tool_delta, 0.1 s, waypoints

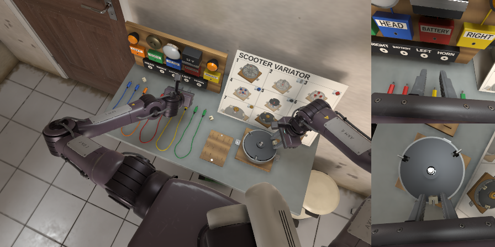R 345 1012 373, -24 97 -3, -11 0 99, 29. L -14 976 595, 26 66 71, 94 0 -35, 25. Base. Camera 1093, -1 91 41, 100 1 0

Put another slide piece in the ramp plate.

R492493474493507512500 L501437509484499514507 B500500500
